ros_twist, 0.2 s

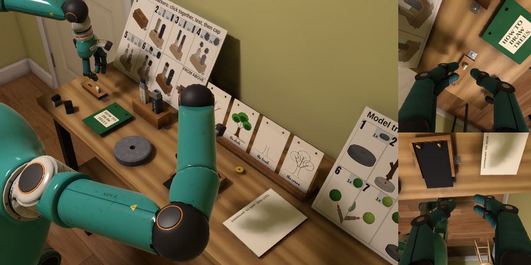R 389 -337 157, -1 0 -100, -1 -100 0, 32, tips 0 -25 146, 12 24 147, -12 24 147. L 508 253 98, 14 -2 -99, -86 -49 -11, 21, tips 0 19 145, 12 -19 147, -12 -18 147. Base. Camera -109 -860 980, 51 53 -68, 72 -69 1

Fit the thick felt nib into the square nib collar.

right_twist: {linear: {x: 0.000, y: 0.000, z: 0.000}, angular: {x: 0.00, y: 0.00, z: 0.00}}
right_gripper: {position: 0.033}
right_thumb: {thumb_x: 0.000, thumb_y: 0.000, thumb_z: 0.000}
right_index: {index_x: 0.000, index_y: 0.000, index_z: 0.000}
right_middle: {middle_x: 0.000, middle_y: 0.000, middle_z: 0.000}
left_twist: {linear: {x: -0.020, y: 0.062, z: -0.114}, angular: {x: 0.00, y: 0.00, z: 0.22}}
left_gripper: {position: 0.021}
left_thumb: {thumb_x: 0.000, thumb_y: 0.000, thumb_z: 0.000}
left_index: {index_x: 0.000, index_y: 0.000, index_z: 0.000}
left_middle: {middle_x: 0.000, middle_y: 0.000, middle_z: 0.000}
cmd_vel: {linear: {x: 0.000, y: 0.000}, angular: {z: 0.00}}
